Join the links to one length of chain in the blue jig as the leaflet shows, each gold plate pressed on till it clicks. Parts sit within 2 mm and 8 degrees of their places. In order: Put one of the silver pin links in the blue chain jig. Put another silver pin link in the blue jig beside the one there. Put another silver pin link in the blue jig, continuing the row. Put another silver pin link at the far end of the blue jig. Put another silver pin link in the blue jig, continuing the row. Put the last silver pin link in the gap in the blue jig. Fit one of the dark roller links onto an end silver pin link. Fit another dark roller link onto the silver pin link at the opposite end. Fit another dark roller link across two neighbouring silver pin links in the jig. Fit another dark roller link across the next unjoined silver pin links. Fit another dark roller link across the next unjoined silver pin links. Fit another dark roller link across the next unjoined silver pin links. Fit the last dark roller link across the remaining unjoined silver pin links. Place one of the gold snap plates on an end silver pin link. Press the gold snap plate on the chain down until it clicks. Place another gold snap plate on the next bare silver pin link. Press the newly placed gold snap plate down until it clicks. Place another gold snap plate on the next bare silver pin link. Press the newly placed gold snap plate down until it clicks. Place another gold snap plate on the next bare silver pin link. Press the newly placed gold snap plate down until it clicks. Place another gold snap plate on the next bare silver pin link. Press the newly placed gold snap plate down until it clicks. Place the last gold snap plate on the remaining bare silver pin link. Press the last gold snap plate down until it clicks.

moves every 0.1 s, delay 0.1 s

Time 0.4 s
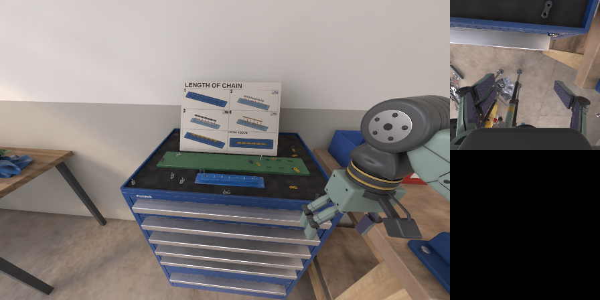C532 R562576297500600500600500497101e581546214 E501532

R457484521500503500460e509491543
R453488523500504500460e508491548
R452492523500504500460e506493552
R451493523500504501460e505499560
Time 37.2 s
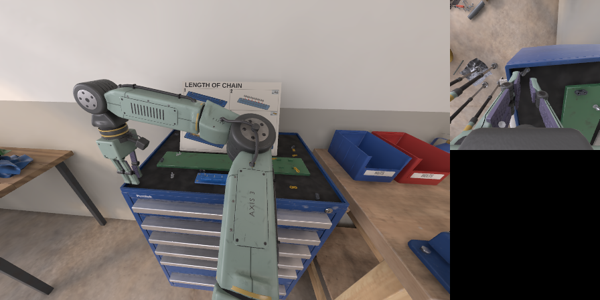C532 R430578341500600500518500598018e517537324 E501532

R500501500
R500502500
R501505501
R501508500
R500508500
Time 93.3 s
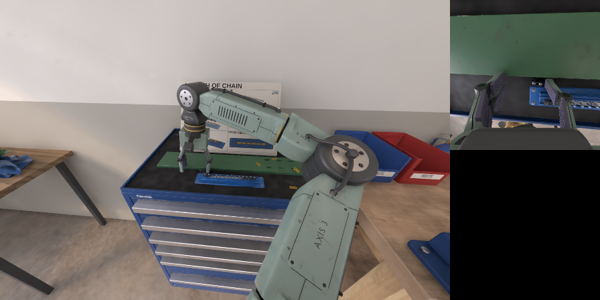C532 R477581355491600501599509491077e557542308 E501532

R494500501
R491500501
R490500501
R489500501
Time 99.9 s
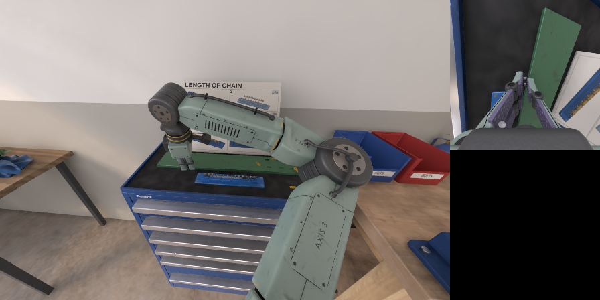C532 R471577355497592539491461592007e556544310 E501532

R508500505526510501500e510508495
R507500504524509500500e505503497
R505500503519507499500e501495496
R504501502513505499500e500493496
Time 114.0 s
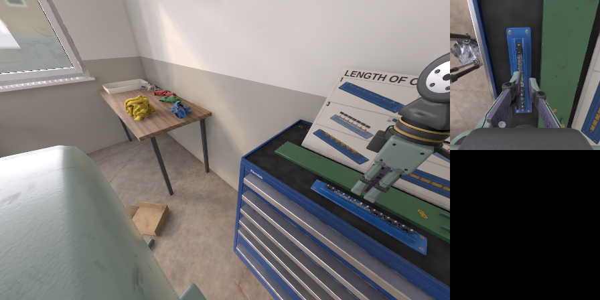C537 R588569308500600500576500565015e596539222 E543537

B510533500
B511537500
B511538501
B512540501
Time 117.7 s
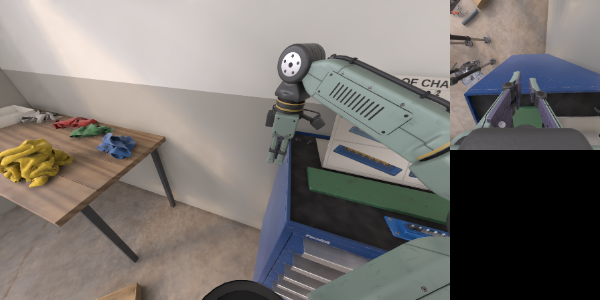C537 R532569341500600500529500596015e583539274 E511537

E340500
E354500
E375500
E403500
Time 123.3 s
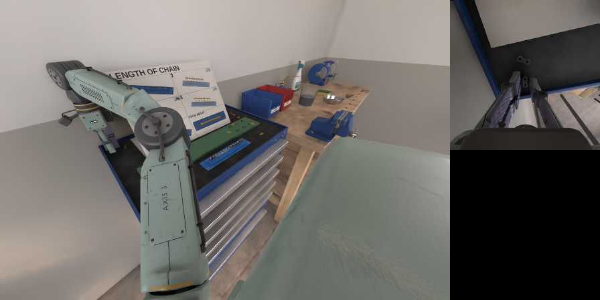C537 R396579365500600500554500416018e471540320 E451537

hold
hold
R500500500500500500482
hold
hold
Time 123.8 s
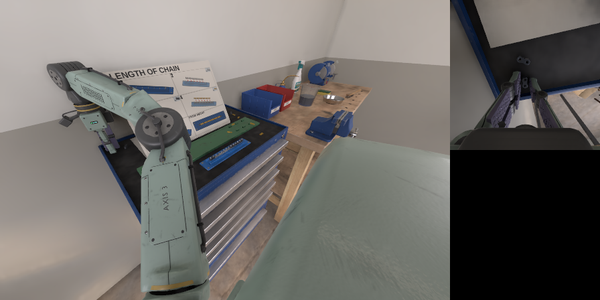C537 R395580365500600500554500416015e471540320 E451537

hold
hold
hold
hold
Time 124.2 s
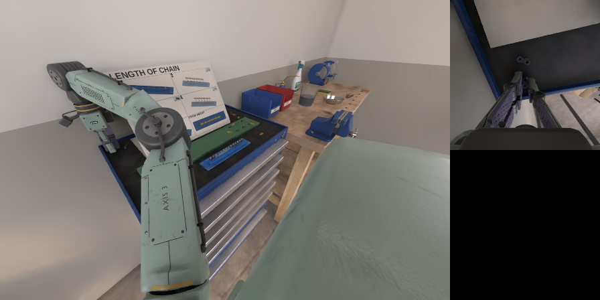C537 R395580365500600500554500416010e471540320 E451537

hold
R501497500
R501492500
R508487492
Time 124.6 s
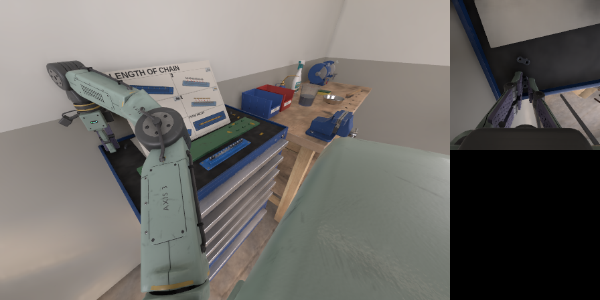C537 R396579365500600500554500416010e471540320 E451537

R522484477
R535484466e551488501
R539487462e553492500
R539492461e550501501
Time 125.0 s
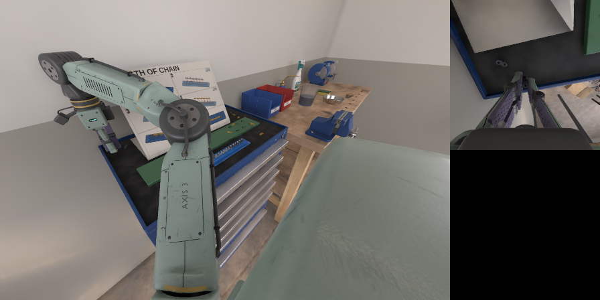C537 R406573355500600501554501416010e483535320 E451537

R540494460e548503498
R541495462e547500493
R542496464e546498489
R545497471498499500500e546500487
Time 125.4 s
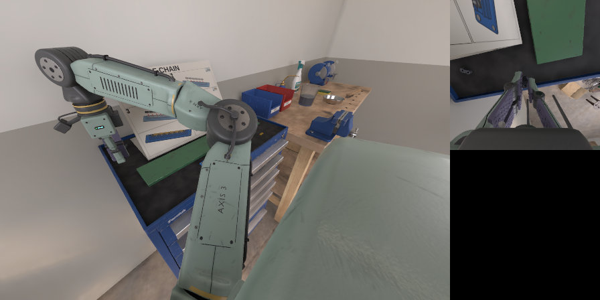C537 R423570338500600501554501416010e505535318 E451537

R551498482498498499500e547510489
R552498497499497499500e542517492
R552499510499496499500e539517490
R552499519499495499500e534515489
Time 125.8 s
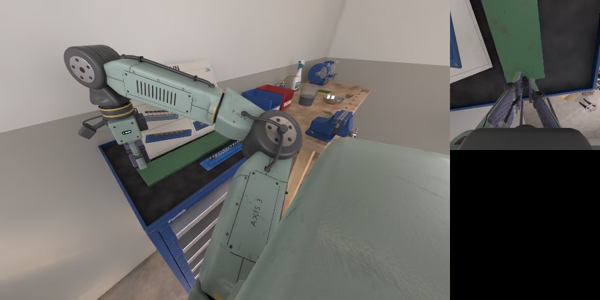C537 R444569333499600501557501418010e525538314 E451537

R552499524499496499500e535507482
R550500524500496500500e531499478
R550500525500496500500e527503481
R549501525500495499500e524501481
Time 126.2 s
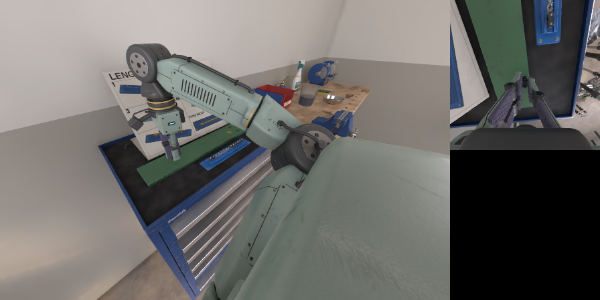C537 R466569343499600500562500421010e540542306 E451537

R550502526500495499500e521497480
R550502525501496499500e519502483
R550502525501496500500e516506487
R545504523500496500500e512503488
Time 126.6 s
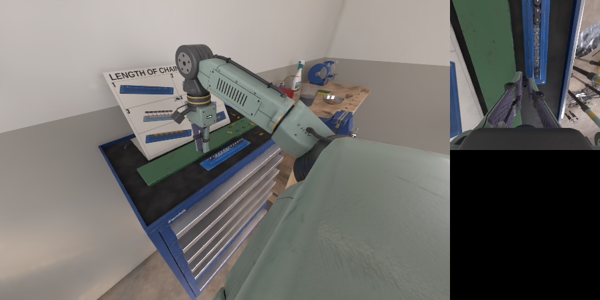C537 R488570354500600500567500426010e549543299 E451537

R539505519500497499500e509503492
R530505515501497499500e507504495
R520505510
R511504506500499500500
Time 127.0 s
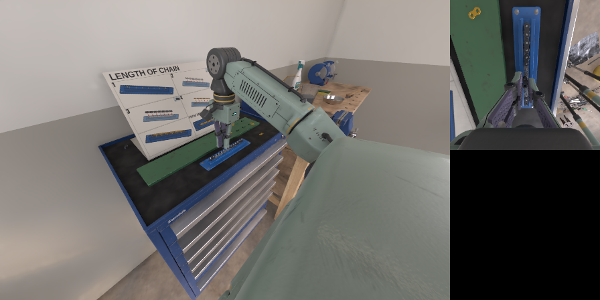C537 R503572362500600500571500429010e554545295 E451537

R504502503
R501501501
hold
hold
hold
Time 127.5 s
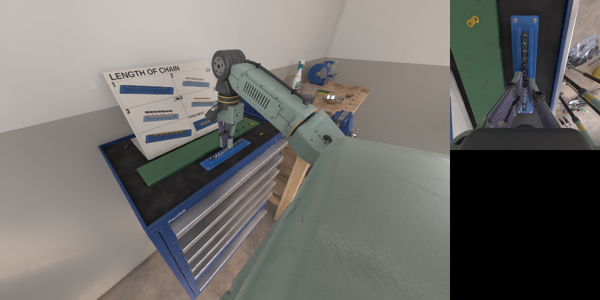C537 R505573363500600500571500430010e554546295 E451537

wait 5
R499502500500498500500e500498498
R499504500500496501500e501496496
R499506500e502496495
R500507500e502496495
R500507500e502499497
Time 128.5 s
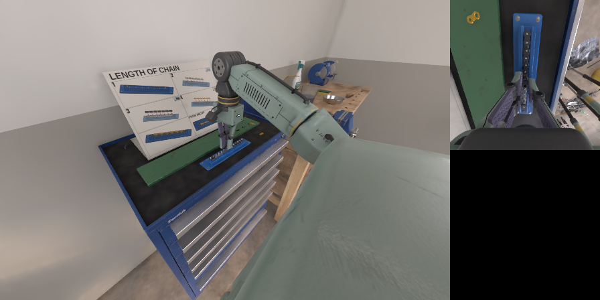C537 R505574363499600500573501432010e555544294 E451537

R500505500e502501498
R500503500
hold
hold
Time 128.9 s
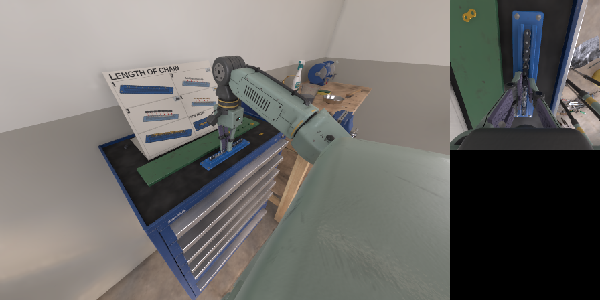C537 R505576363499600500573501432010e555544293 E451537

hold
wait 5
R500501500500500500540
R500501500500500500540
R500501500500500500540
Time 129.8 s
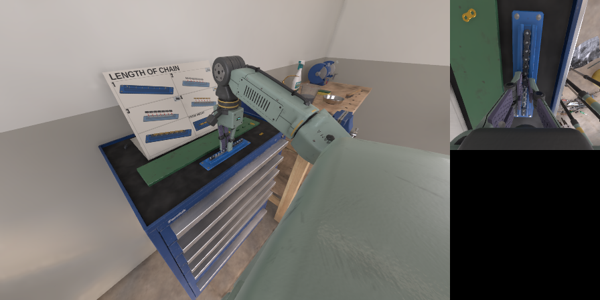C537 R505576363499600500573501432012e555544293 E451537

R500501500500500500540
R500501500500500501540
R500499500500500501540
R500499500500500500540
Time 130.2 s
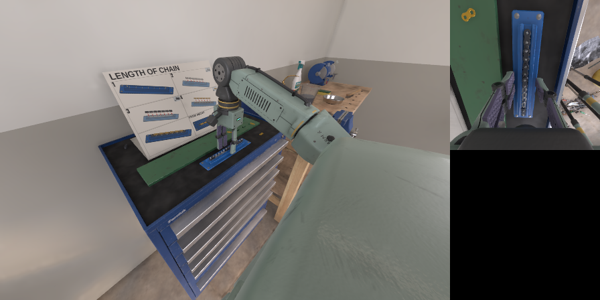C537 R505576363498600500573501432045e556544293 E451537

R500500501500500500540
R500500500500500500540
R500500500500500500537
hold
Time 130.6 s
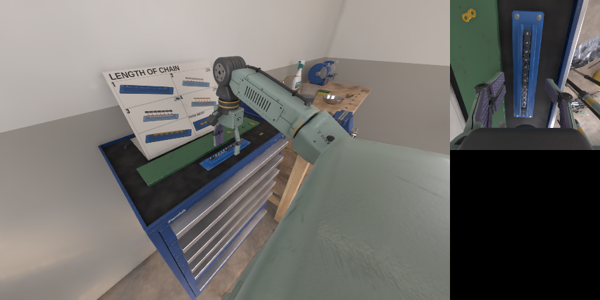C537 R505576363499600500573501432081e555544293 E451537

hold
hold
hold
R500498500
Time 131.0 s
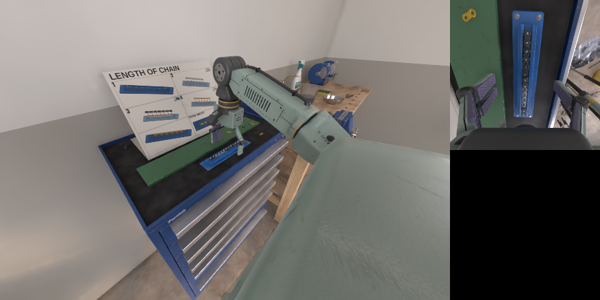C537 R505576363499600500573501432105e555544293 E451537

R500494500
R494489497500497500500
R483483491500491500500
R471483484500485499500
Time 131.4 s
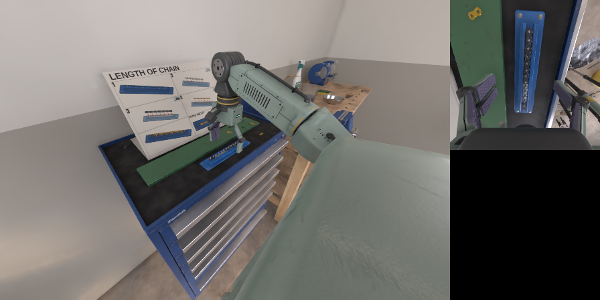C537 R503573362498600500576501434105e555544293 E451537

R460487478500479499500
R455492475500476500500
R453495475500475500500
R453496474499475500500
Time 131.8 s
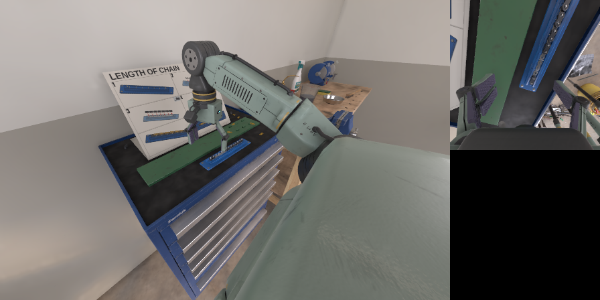C537 R486568352499600500592501461105e550542297 E451537

R452497474499475500500
R453499474500475500500e479498517
R453499475500475500500e477497517
R453499475499475500500e473497518
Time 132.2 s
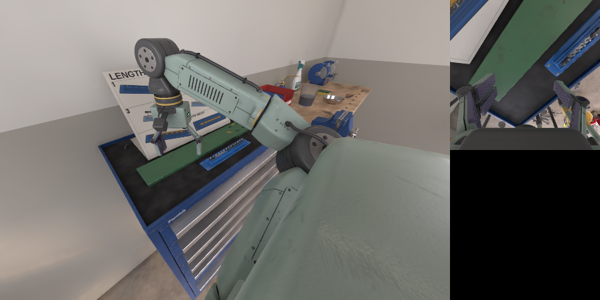C537 R466567341500600500600500498105e542542305 E451537

R454500475499476501500e471499519
R453501474500475501500e468499519
R452501475500475501500e465499518
R451502479500476500500e460499518
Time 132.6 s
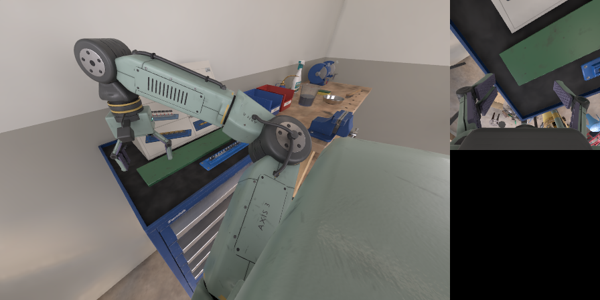C537 R446567330500600500594500534105e529540313 E451537

R450503484500477500500e456499517
R450504496500482500500e454500515
R453504513500488501500e455502512
R454505526500493501500e456503510
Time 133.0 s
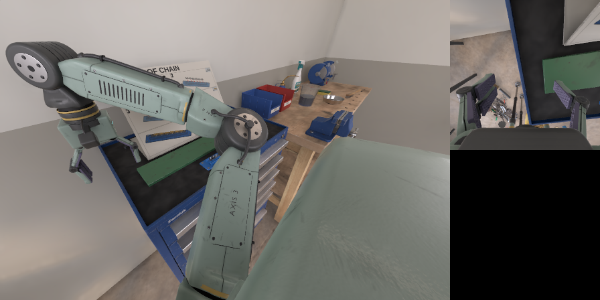C537 R424568326501600500579499561105e511540320 E451537

R459505533e459503507
R462506538e459504505
R464507541501500501500e459506503
R468508543e461505500
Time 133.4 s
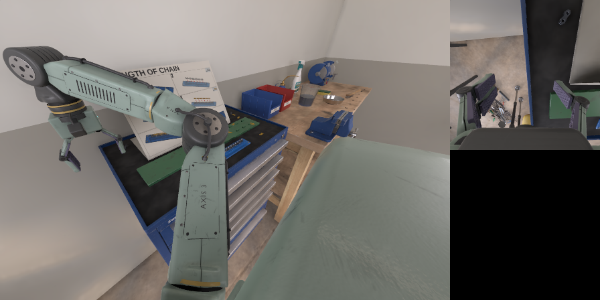C537 R407570340501600499577500564105e491541323 E451537

R473510546e462506499
R481512546e467508499
R490514541e475508500
R497514532
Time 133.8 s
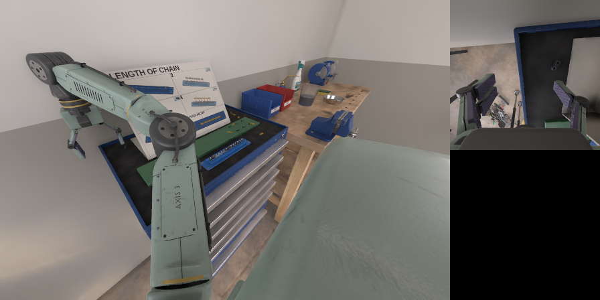C537 R396574358500600499576501565105e474544322 E451537

R500513520
R501509511
R501505505
R501502502
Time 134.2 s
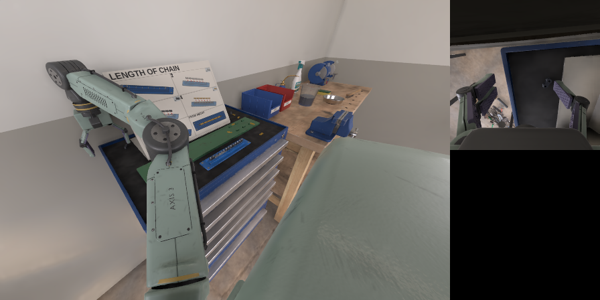C537 R395579365500600500576500564105e470547323 E451537

hold
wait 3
R500501500
R500502500
R501505500
